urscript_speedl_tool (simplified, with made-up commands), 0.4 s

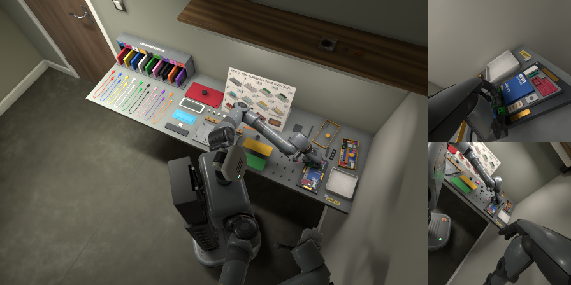R 235 1124 159, 1 97 -24, 50 21 84, 96, tips 17 -13 122, 29 106 123, 6 107 125, -18 107 121. L 407 1479 636, -1 100 0, -95 -1 30, 8, tips 17 -28 108, 25 -61 109, 6 -44 65, -13 -42 58. Base. Camera 2304, -7 88 47, 100 8 0

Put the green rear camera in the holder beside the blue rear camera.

right: speedl(in_tool([0.000, 0.000, 0.000, 0.00, 0.00, 0.00]), a=5)
right: rq_move(0)
right: set_thumb([0.000, 0.000, 0.000])
right: set_index([0.000, 0.000, 0.000])
right: set_middle([0.000, 0.000, 0.000])
right: set_ring([0.000, 0.000, 0.000])
left: speedl(in_tool([-0.001, 0.005, -0.033, 0.00, 0.00, 0.00]), a=5)
left: rq_move(224)
left: set_thumb([0.000, 0.004, 0.000])
left: set_index([0.001, -0.013, -0.001])
left: set_middle([0.000, 0.000, 0.015])
left: set_ring([-0.001, 0.001, 0.011])
set_base([0.000, 0.000, 0.000])
